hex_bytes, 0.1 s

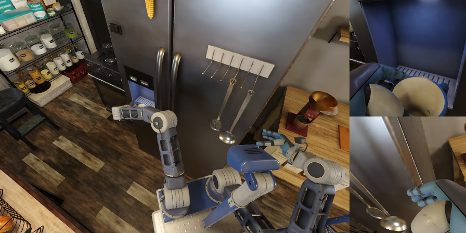R 373 569 360, -76 43 48, 62 28 73, 81, tips 13 -10 103, 18 89 104, 3 90 105, -11 90 102. L -202 887 775, 63 74 24, 35 0 -94, 73, tips 11 2 105, 18 -85 105, 3 -83 105, -11 -79 102. Camera 1900, 3 78 63, 100 -4 0

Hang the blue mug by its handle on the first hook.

8008008008008008000008008008008008008008008008008008008008688D075B7C586B802466800800800800800800800800800800800800
